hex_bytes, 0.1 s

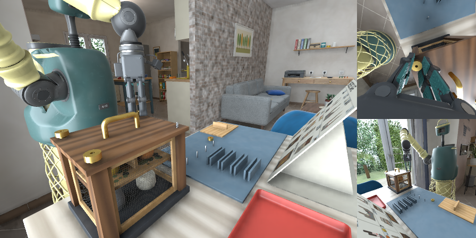R -124 114 487, 0 100 -2, 24 -2 -97, 21. Base. Camera 328, -1 29 96, 100 3 0

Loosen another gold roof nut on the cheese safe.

80080080080C810565E52800800800
